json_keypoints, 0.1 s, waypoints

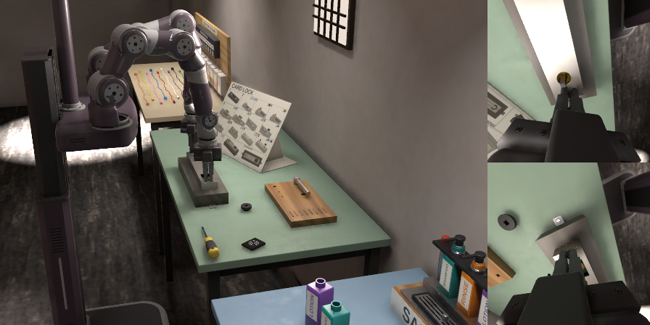R 384 -92 90, 1 3 -100, -97 25 0, 8. L 383 195 91, -1 0 -100, -90 43 1, 8. Base. Camera 19 -2016 938, 23 90 -38, 97 -25 0
{"right": {"points": [382.8, -95.5, 210.4, 397.9, -95.7, 90.5, 370.7, -88.5, 90.4]}, "left": {"points": [384.8, 195.1, 211.0, 370.7, 201.2, 91.2, 396.1, 189.0, 90.9]}, "base": [0.0, 0.0, 0.000]}

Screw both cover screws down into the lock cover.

{"right": {"points": [382.2, -95.8, 209.7, 390.9, -102.5, 89.5, 375.4, -80.4, 90.1]}, "left": {"points": [385.5, 194.7, 211.6, 378.8, 206.5, 91.6, 389.9, 182.0, 91.6]}, "base": [-0.3, 0.0, 0.000]}
